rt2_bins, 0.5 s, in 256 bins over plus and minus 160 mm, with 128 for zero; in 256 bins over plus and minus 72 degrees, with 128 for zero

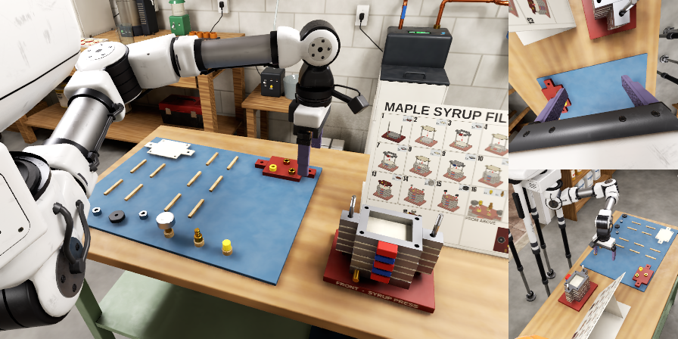R 707 -197 197, 1 0 -100, -100 0 -1, 100. Base. Camera 130 -317 567, 76 32 -57, 37 -93 -3

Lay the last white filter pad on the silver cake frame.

0 162 218 109 128 128 128 24 128 128 128
